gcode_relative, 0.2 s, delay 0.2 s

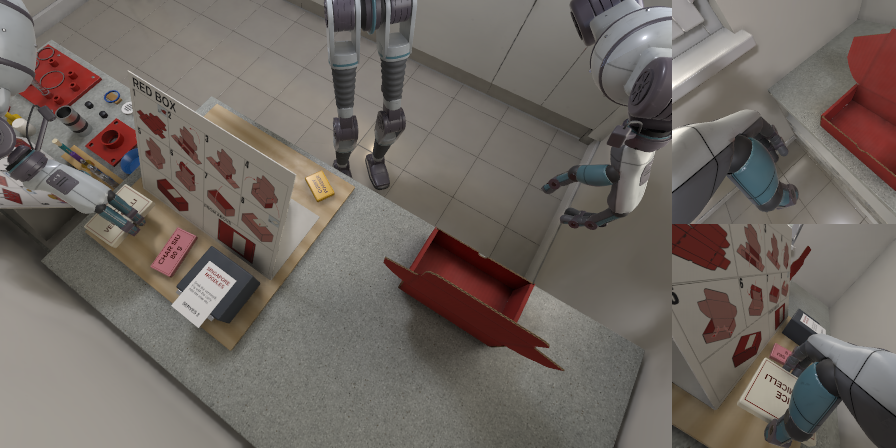R 503 -721 928, 1 0 -100, 68 73 0, 86, tips 21 5 153, 30 110 155, 6 111 154. L 704 208 1005, -26 -31 -91, -81 -45 38, 50, tips 21 -23 153, 30 -93 154, 6 -93 155. Base. Camera 906 -283 1620, -37 6 -93, 19 98 -2

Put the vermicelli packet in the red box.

T1 G91 G1 X-8.2 Y3.8 Z37.3 A0.0 B0.0 C0.0 S70.5
